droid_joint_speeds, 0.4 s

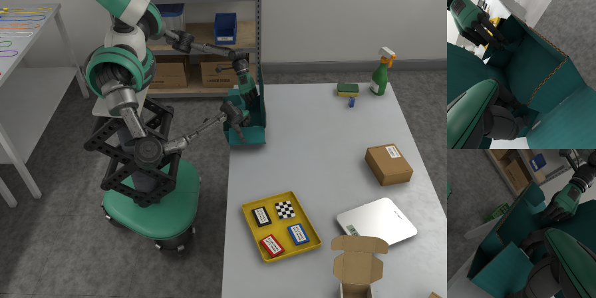R joints 43 51 -44 106 81 -63 -66, 487 -141 813, 30 0 -95, -8 100 -2, 70, tips 13 -2 124, 24 83 125, 6 84 126, -10 40 66, -21 39 60. L joints 39 36 -41 100 65 -63 -59, 519 89 788, 34 1 -94, -3 100 0, 0, tips 17 -44 123, 16 -55 126, 6 -45 62, -10 -43 56, -22 -42 51. Torso joints 225. Base. Camera 535 -1371 1917, -8 71 -70, 100 5 -6

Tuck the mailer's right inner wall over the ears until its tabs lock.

[-0.03, -0.01, -0.01, -0.02, -0.02, 0.03, -0.03, 0.42, 0.000, -0.024, -0.001, 0.000, -0.015, 0.000, 0.000, -0.015, 0.001, 0.000, 0.000, 0.000, 0.000, 0.000, 0.000, 0.00, 0.00, 0.00, 0.00, 0.00, 0.00, 0.00, 1.00, 0.000, 0.000, 0.000, 0.000, 0.000, 0.000, 0.000, 0.000, 0.000, 0.000, 0.000, 0.000, 0.000, 0.000, 0.000, 0.000, 0.000, 0.000, 0.000]
